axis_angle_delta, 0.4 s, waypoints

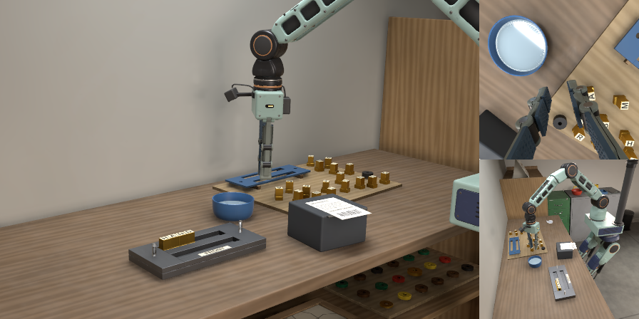R 579 169 899, 0 0 -100, 82 -57 0, 28. Base. Camera -521 1166 1298, 74 -62 -25, -64 -77 2

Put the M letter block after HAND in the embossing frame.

position: 4.2 -11.0 -2.0; rotation: 0.00 0.02 -1.00 13.3
base: 0.0 0.0 0.0
